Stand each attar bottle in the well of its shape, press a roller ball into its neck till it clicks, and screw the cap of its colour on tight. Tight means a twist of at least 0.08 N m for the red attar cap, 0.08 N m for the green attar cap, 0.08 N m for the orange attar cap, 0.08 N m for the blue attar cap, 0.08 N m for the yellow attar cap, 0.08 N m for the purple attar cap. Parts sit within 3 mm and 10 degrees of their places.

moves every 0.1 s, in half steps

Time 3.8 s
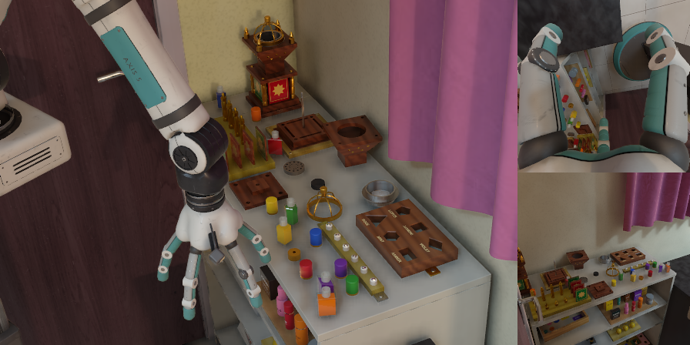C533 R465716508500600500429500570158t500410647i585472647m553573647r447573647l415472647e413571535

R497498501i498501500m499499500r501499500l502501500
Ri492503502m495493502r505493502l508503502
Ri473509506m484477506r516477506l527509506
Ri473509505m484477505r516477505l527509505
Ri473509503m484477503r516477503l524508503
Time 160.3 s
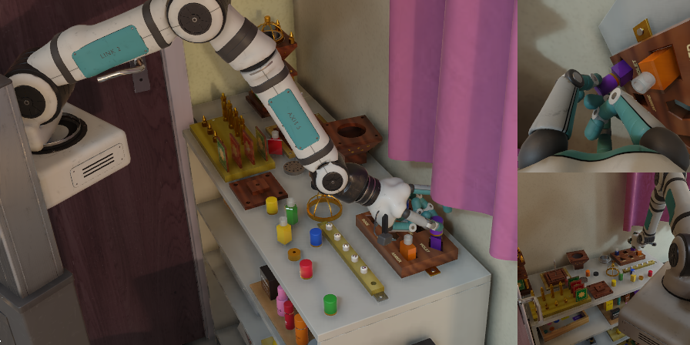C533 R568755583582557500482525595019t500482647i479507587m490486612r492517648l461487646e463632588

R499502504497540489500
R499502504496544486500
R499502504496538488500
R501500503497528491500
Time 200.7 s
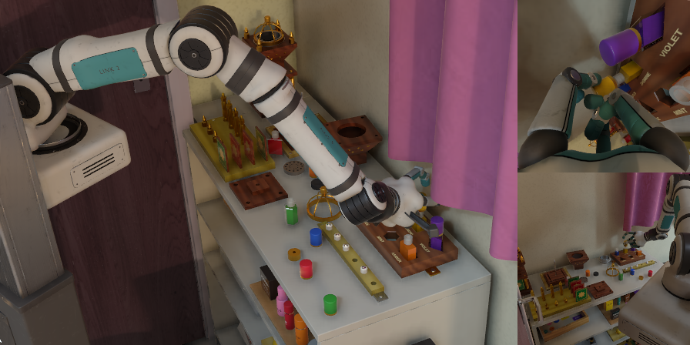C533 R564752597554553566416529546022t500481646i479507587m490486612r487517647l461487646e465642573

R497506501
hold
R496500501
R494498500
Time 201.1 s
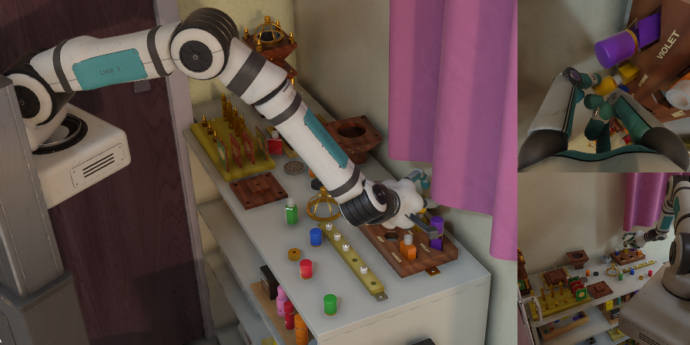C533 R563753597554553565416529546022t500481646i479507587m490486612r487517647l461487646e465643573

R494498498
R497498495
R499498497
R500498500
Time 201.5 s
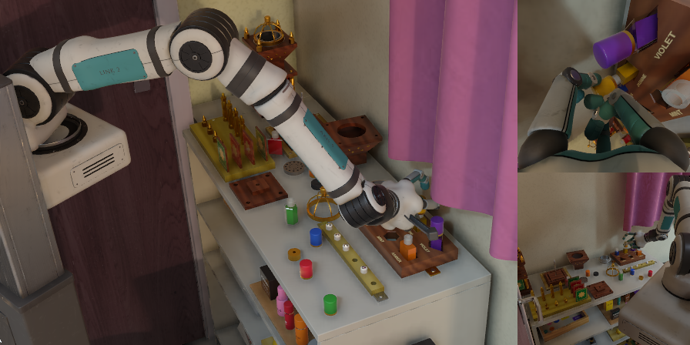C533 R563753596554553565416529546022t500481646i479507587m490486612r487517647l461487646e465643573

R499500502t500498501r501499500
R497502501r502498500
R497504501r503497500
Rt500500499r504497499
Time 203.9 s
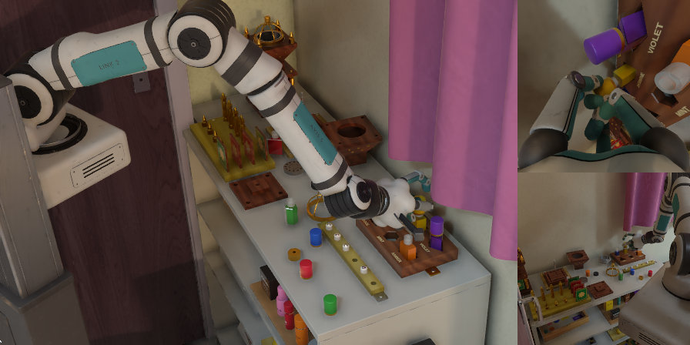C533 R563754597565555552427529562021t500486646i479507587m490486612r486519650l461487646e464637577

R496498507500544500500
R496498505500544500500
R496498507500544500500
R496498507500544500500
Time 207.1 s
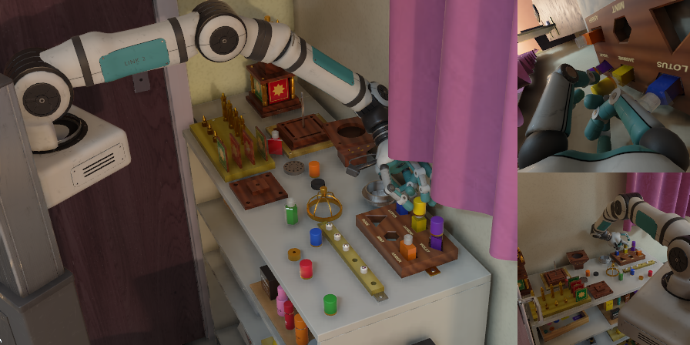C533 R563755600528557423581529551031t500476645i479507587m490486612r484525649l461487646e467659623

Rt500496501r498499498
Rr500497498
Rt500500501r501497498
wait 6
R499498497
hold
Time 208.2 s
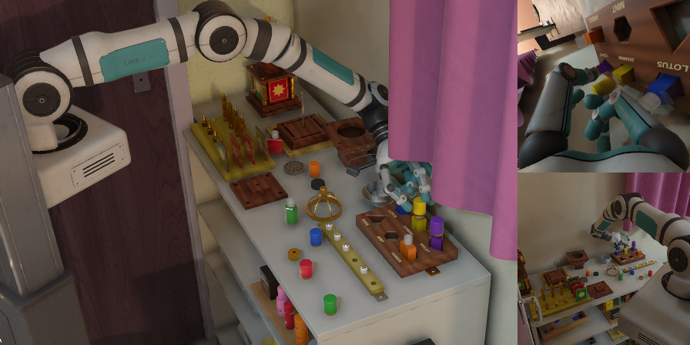C533 R563755600528557423581529551031t500473647i479507587m490486612r484522647l461487646e467659623

hold
hold
R496498499500488500500
R494496498503476499500
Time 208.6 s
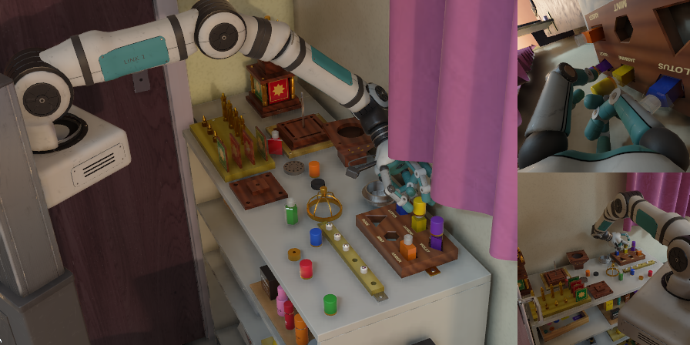C533 R563755600533557425578529556031t500473647i479507587m490486612r484522647l461487646e466658622

R493494496506464500500
R491496495509454503500
R489496494509450503500
R489496494506448502500
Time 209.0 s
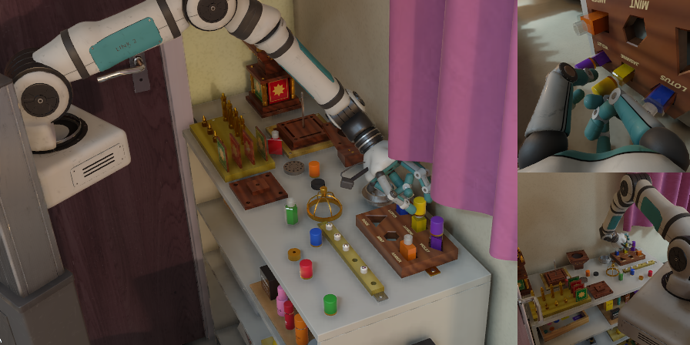C533 R563754599555561443554526580031t500473647i479507587m490486612r484522647l461487646e464641618

R491498495503450499500
R494500494501454496500
R496500494499456496500
R496498492498458493500
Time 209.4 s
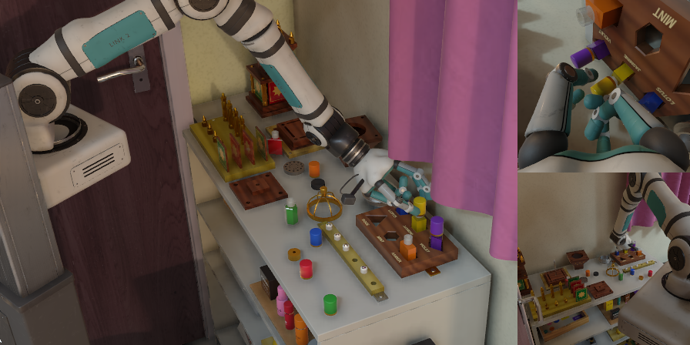C533 R562755599572560465525525594031t500473647i479507587m490486612r484522647l461487646e462632611

R496498492496458492500
R497498495498456493500
R497498495498456493500
R498498493500456494500
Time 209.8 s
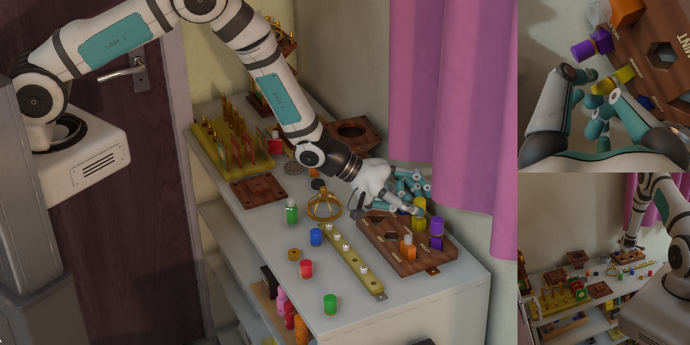C533 R562755598583555489496526596031t500473647i479507587m490486612r484522647l461487646e462630603

R500498494501456496500
R500498494501456498500
R500498494501454498500
R500496494501454498500
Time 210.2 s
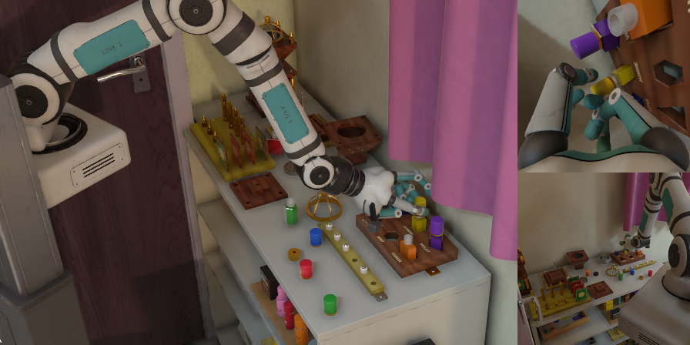C533 R562755597582554516465526590031t500473647i479507587m491486612r484522647l461487646e463630592

R502496494500454500500
R502496494500454500500
R502496494501452498500
R504498495501450498500
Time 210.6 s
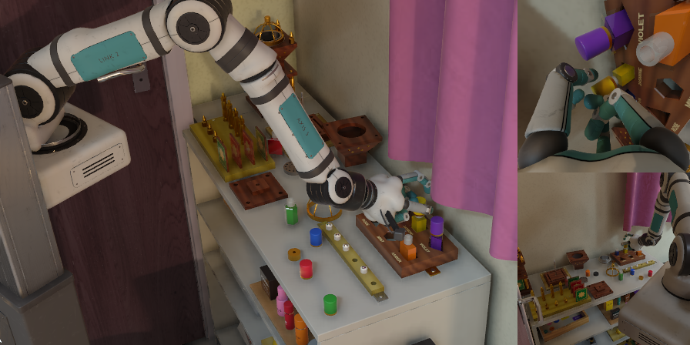C533 R563755597572554543437526573031t500473647i479507587m491486612r484522647l461487646e463634581

R504498495503448497500
R502498494504446493500
R502498494507446492500
R504500495508448494500
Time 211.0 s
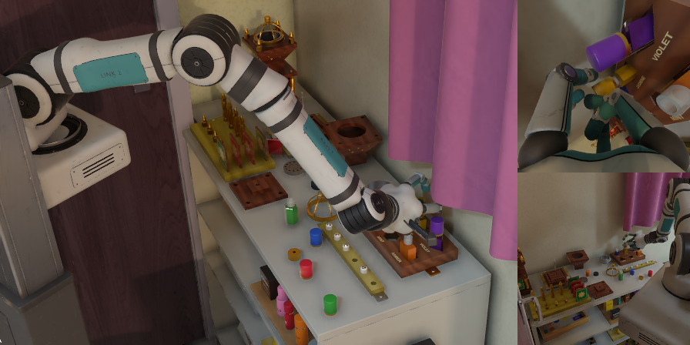C533 R564755596552549570415527545031t500473647i479507587m491486612r484522647l461487646e465646572

R503500497508454496500
R501500498506464496500
R499498497503478497500
hold
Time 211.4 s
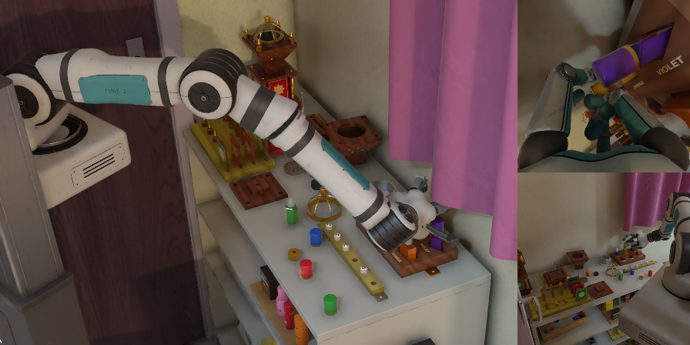C533 R564755596536546581407527526031t500473647i479507587m491486612r484522647l461487646e467660569

R497496501
hold
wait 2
Rt500511500r506492500
hold
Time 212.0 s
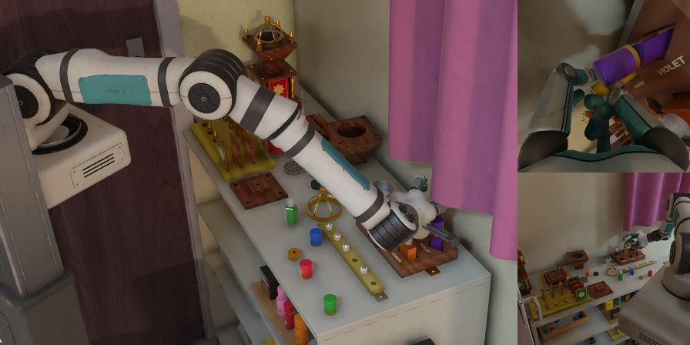C533 R564755596536546581407527526029t500475647i479507587m491486612r485521647l461487646e467660569

Rr506492500
Rt500504499r504494499
Rt500506498r506490496
Rt500508497r508487494
Rt500510495r510485491
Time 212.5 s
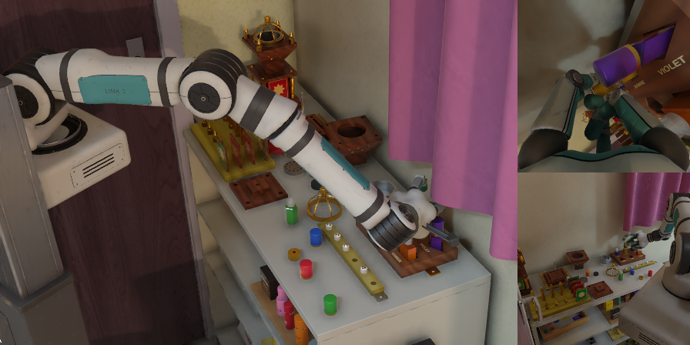C533 R564755596536546581407527526021t500482648i479507587m491486612r488517649l461487646e467660569

Rt500513493r511483489
Rt500514491
Rt500516490r509483489
hold
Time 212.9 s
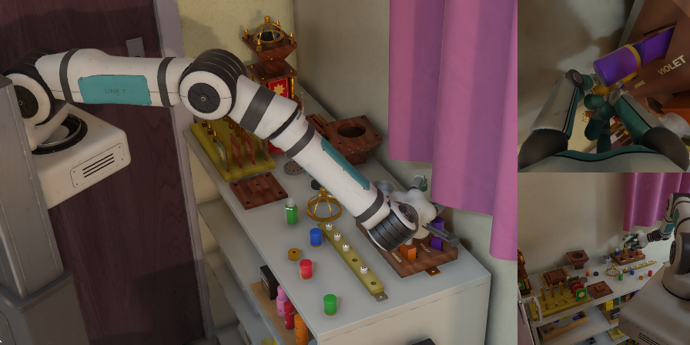C533 R564755596536546581407527526020t500483646i479507587m491486612r489517649l461487646e467660569

hold
R496498501500508500500
R495498503497520501500
R492496504495532503500
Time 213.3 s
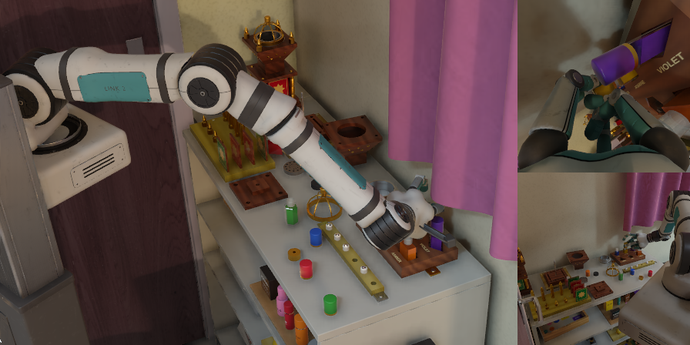C533 R564755596541546578409527532020t500484646i479507587m491486612r489518648l461487646e467656569

R491496503492540504500
R491496503492542506500
R492496506492544506500
R492498506494544504500
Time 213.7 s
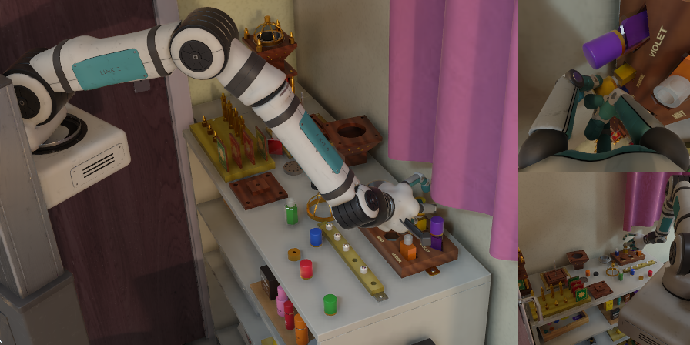C533 R563755597561552560422526557019t500484646i479507587m491486612r489518648l461487646e465641574

R492498506497544503500
R494498504497546503500
R494498506497546501500
R494498506500544500500
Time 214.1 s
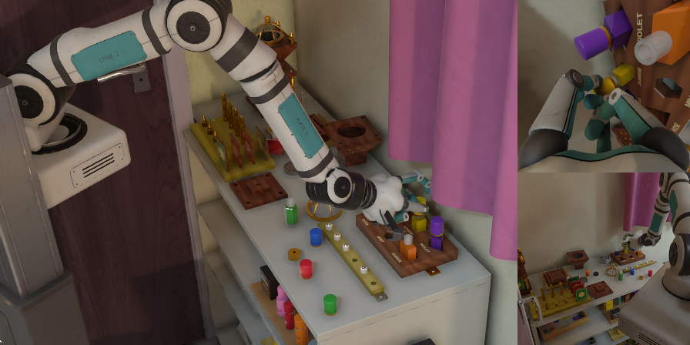C533 R562755597576554536445526579020t500484646i479507587m491486612r489518648l461487646e463633583

R496498507500546500500
R496498507498546499500
R496498507498546499500
R498498506500546500500
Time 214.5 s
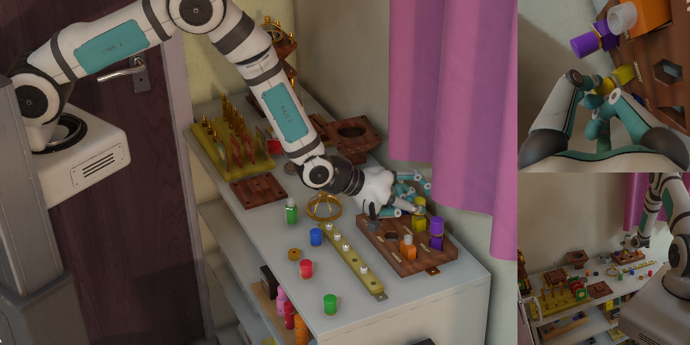C533 R562755598583554512470526592020t500484646i479507587m491486612r489517648l461487646e463630593

R500498506500546500500
R500498506499546502500
R500498506499544504500
R500498506501542504500
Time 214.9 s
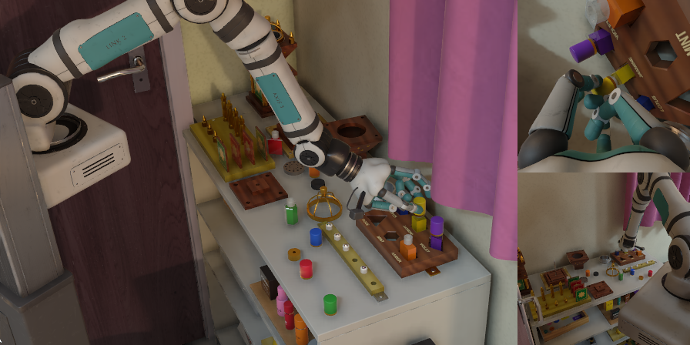C533 R562755598581556481505526597020t500484646i479507587m491486612r488517648l461487646e463631604

R500496506502542507500
R501496504504544508500
R503498505504544508500
R503498505503544505500
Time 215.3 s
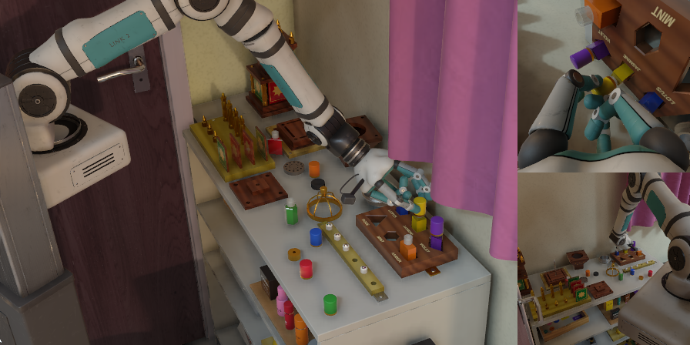C533 R562755599568561459533524591020t500484646i479507587m491486612r488518648l461487646e462633612

R501498504503544503500
R501498504501546503500
R501498503499546502500
R503498505498546499500
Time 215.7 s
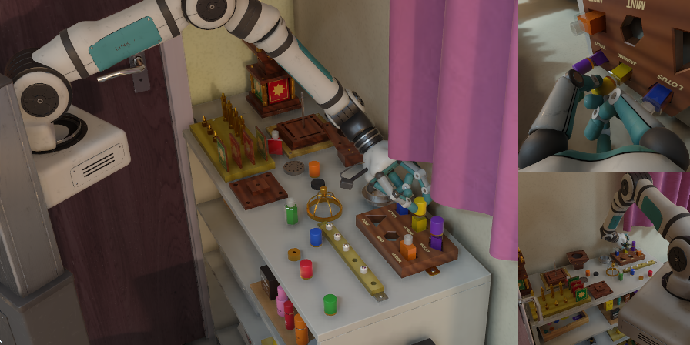C533 R563755600550562440560524576020t500484646i479507587m491486612r488518648l461487646e464641618

R503500503497546497500
R501500504497540497500
R499500502498530499500
R500498500498518499500
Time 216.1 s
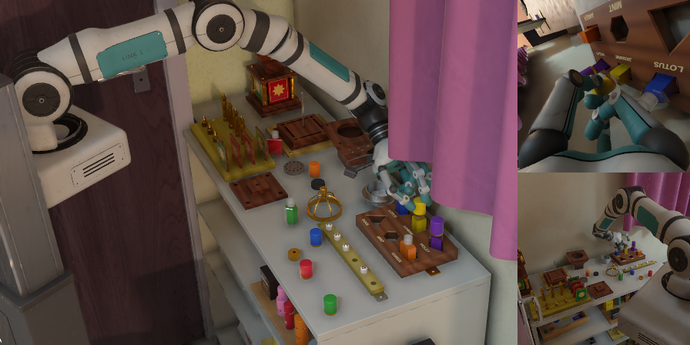C533 R563755600531561427580525555020t500484646i479507587m491486612r488517648l461487646e466654622

hold
hold
Rt500498501r500499499
Rt500485500r498503500
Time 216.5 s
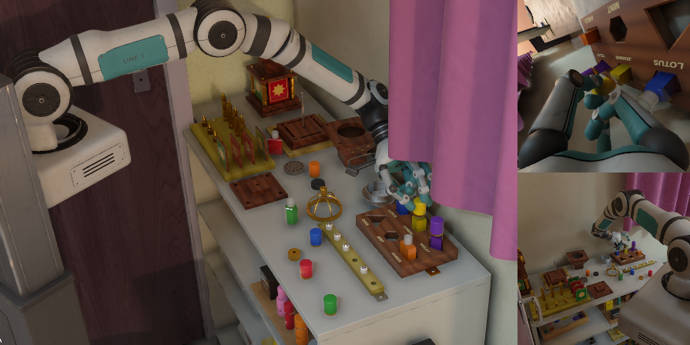C533 R563755600529560426582525552020t500484646i479507587m491486612r488518649l461487646e466656622

Rt500487497r497504500
Rt500487496
Rt500498500r499501500
R498498499t500503503r500500499
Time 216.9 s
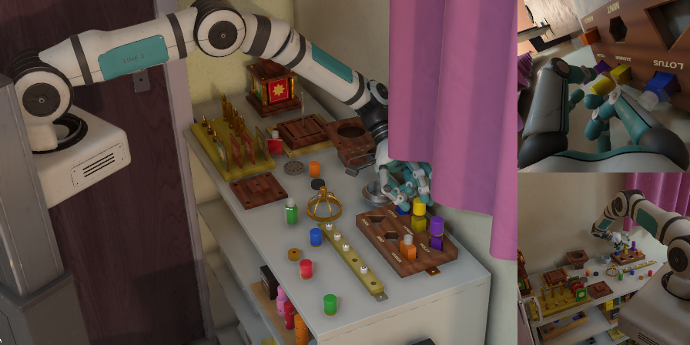C533 R563755600529560426582525552033t500469644i479507587m491486612r485521649l461487646e466656622

Rr500500499
Rr499500499
hold
hold
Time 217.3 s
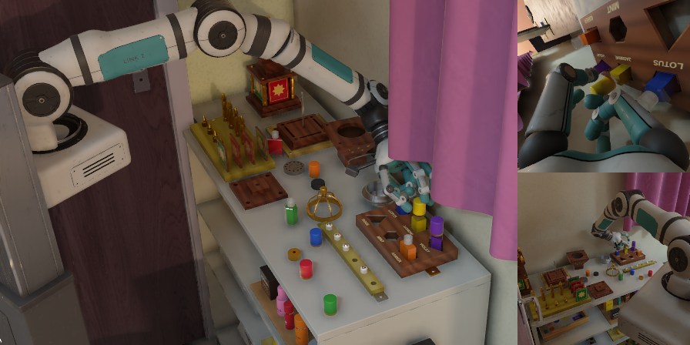C533 R563755600529560426582525552030t500474647i479507587m491486612r485521647l461487646e466656622

R496498499502490501500
R495496496502478501500
R494494494504464501500
R492494493506454502500r500500499
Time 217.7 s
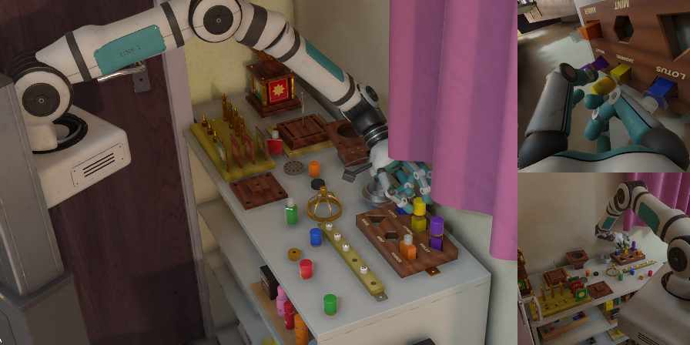C533 R563755600543562434569524568030t500474647i479507587m491486612r485521647l461487646e465648620

R492494493504448501500
R492496493500448500500
R492498493498450499500
R494500494497452497500
